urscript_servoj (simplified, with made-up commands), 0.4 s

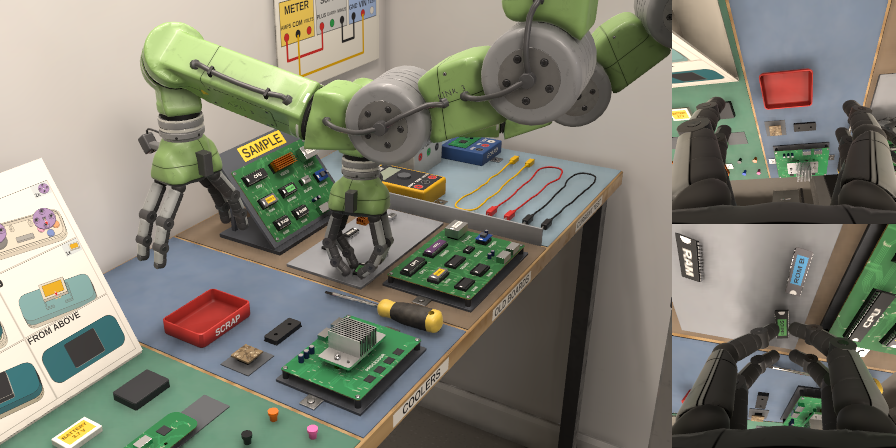R joints -34 4 32 53 154 106 -22, 441 83 29, -5 13 -99, -93 -37 0, 9, tips 18 -12 147, 18 13 147, -18 13 147, -18 -14 147. L joints 16 2 53 50 132 132 -154, 530 330 150, 0 0 -100, 0 -100 0, 126, tips 18 74 147, 18 -74 147, -18 -74 147, -18 74 147. Torso joints 834. Base. Camera -306 954 647, 61 -67 -43, -75 -66 -3
right: servoj([-0.5877, 0.0699, 0.5662, 0.9268, 2.6912, 1.8524, -0.3806])
right: rq_move(236)
right: set_thumb([0.018, -0.012, 0.147])
right: set_index([0.018, 0.013, 0.147])
right: set_middle([-0.018, 0.013, 0.147])
right: set_ring([-0.018, -0.014, 0.147])
left: servoj([0.2864, 0.0287, 0.9186, 0.8750, 2.3017, 2.2979, -2.6960])
left: rq_move(0)
left: set_thumb([0.018, 0.074, 0.147])
left: set_index([0.018, -0.074, 0.147])
left: set_middle([-0.018, -0.074, 0.147])
left: set_ring([-0.018, 0.074, 0.147])
set_torso([0.834])
set_base([0.000, 0.000, 0.0000])

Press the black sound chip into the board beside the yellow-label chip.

right: servoj([-0.5868, 0.0750, 0.5603, 0.9218, 2.6943, 1.8467, -0.3705])
right: rq_move(255)
right: set_thumb([0.018, -0.004, 0.147])
right: set_index([0.018, 0.011, 0.146])
right: set_middle([-0.018, 0.005, 0.147])
right: set_ring([-0.018, -0.005, 0.147])
left: servoj([0.2862, 0.0297, 0.9178, 0.8743, 2.3019, 2.2975, -2.6957])
